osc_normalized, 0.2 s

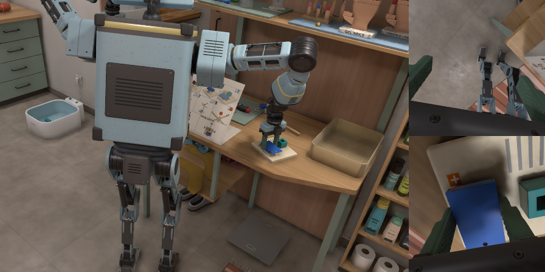R 89 -537 42, 0 -2 -100, 56 -83 1, 54. L 380 261 358, 0 0 -100, 0 -100 0, 110. Base. Camera -1281 -305 900, 85 4 -53, 10 -99 8

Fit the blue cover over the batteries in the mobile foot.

[0.000, -0.002, -0.028, 0.016, -0.003, 0.001, 0.12, 0.000, 0.000, 0.000, 0.000, 0.000, 0.000, -1.00, 0.000, 0.000, 0.000]
